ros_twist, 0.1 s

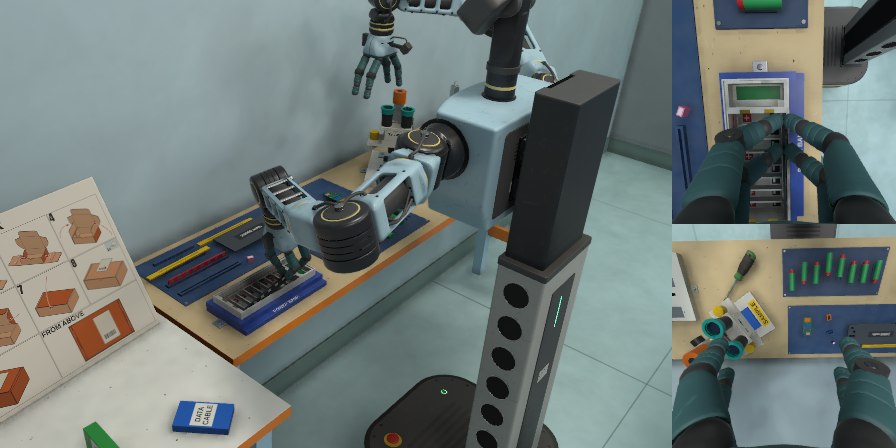R 456 -130 316, 0 0 -100, 0 100 0, 112, tips 19 -66 131, 19 66 131, -19 66 131, -19 -66 131. L 294 344 69, -1 -25 -97, -100 2 0, 0, tips 19 7 131, 19 -8 131, -19 -7 130, -19 8 130. Base. Camera -564 1216 901, 56 -66 -51, -75 -66 3

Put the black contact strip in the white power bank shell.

right_twist: {linear: {x: 0.000, y: 0.000, z: 0.000}, angular: {x: 0.00, y: 0.00, z: 0.00}}
right_gripper: {position: 0.112}
right_thumb: {thumb_x: 0.000, thumb_y: 0.000, thumb_z: 0.000}
right_index: {index_x: 0.000, index_y: 0.000, index_z: 0.000}
right_middle: {middle_x: 0.000, middle_y: 0.000, middle_z: 0.000}
right_ring: {ring_x: 0.000, ring_y: 0.000, ring_z: 0.000}
left_twist: {linear: {x: 0.004, y: -0.001, z: -0.028}, angular: {x: 0.17, y: -0.05, z: 0.01}}
left_gripper: {position: 0.000}
left_thumb: {thumb_x: 0.000, thumb_y: 0.000, thumb_z: 0.000}
left_index: {index_x: 0.000, index_y: 0.000, index_z: 0.000}
left_middle: {middle_x: 0.000, middle_y: 0.000, middle_z: 0.000}
left_ring: {ring_x: 0.000, ring_y: 0.000, ring_z: 0.000}
cmd_vel: {linear: {x: 0.000, y: 0.000}, angular: {z: 0.00}}
